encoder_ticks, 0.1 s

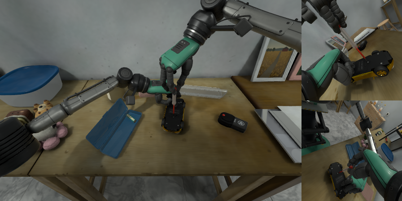R joints 112 26 -81 71 124 -91 -70, 551 -35 176, 1 -4 -100, -49 87 -4, 2, tips 15 39 124, 24 55 125, 6 56 125, -10 43 56, -22 42 51. L joints 80 28 -67 74 118 -49 -64, 613 -47 51, 7 -47 -88, -9 88 -47, 0, tips 21 -44 80, 17 -51 125, 6 -44 74, -10 -40 66, -22 -38 60. Torso joints 122. Base. Head 5 25. Camera 221 9 419, 74 7 -66, 8 -100 -2
3321,2339,1121,2853,3461,1013,1251,2,15,39,124,24,55,125,6,56,125,-10,43,56,-22,42,51,2963,2362,1288,2891,3395,1488,1324,0,21,-44,80,17,-51,125,6,-44,74,-10,-40,66,-22,-38,60,122,0,0,2048,2100,2328

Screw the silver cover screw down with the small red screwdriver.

3304,2354,1136,2847,3477,1008,1220,0,16,50,120,22,49,123,6,51,123,-11,42,56,-21,41,52,2964,2361,1288,2889,3394,1487,1323,0,21,-44,80,17,-54,125,6,-44,74,-10,-40,67,-22,-38,60,122,0,0,2048,2099,2328
